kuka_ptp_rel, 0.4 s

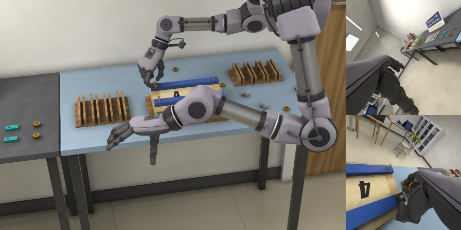R joints -4 20 94 50 -67 -55, 413 -308 100, -1 0 -100, 63 77 -1, 16, tips 15 25 108, 23 67 109, 5 44 70, -11 41 62, -27 38 56. L joints -20 18 130 0 -50 0, 432 342 310, 41 23 -89, -91 21 -36, 96, tips 15 12 123, 26 -105 124, 5 -106 125, -16 -106 122, -40 -102 103. Torso joints 658. Base. Camera 282 1489 1264, 3 -81 -59, -100 -1 -3

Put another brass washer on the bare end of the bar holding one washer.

R: PTP_REL {A1 -0.77, A2 7.57, A3 1.92, A4 6.33, A5 5.19, A6 6.44}
R: GRIP(17.1)
R: SET_middle({middle_x 0.0, middle_y -0.8, middle_z 2.9})
R: SET_ring({ring_x 0.1, ring_y -0.9, ring_z 2.6})
R: SET_little({little_x 0.2, little_y 0.4, little_z 1.5})
L: PTP_REL {A1 -0.03, A2 0.05, A3 0.01, A4 0.00, A5 0.01, A6 0.05}
